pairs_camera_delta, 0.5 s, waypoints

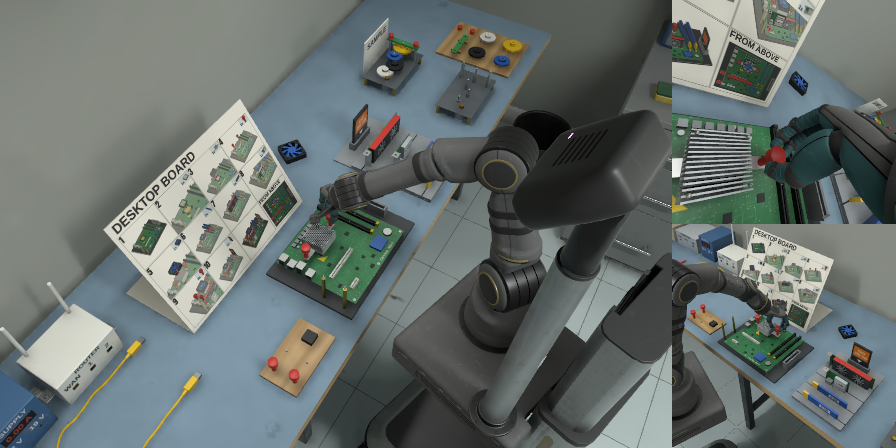R -12 -20 1379, 1 63 78, -32 -74 60, 14, tips 12 26 104, 21 52 105, 5 52 105. Base. Camera 1157, 0 -61 -79

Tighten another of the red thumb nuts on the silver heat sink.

position x=-2 y=-2 z=-1 rotation rx=+1.4 ry=+44.2 rz=+57.8 grip=-14 thumb thumb_x=+3 thumb_y=+10 thumb_z=-2 index index_x=-1 index_y=-6 index_z=-2 middle middle_x=+0 middle_y=-4 middle_z=-1 | base forward=+0 left=+0 turn_left=+0.0
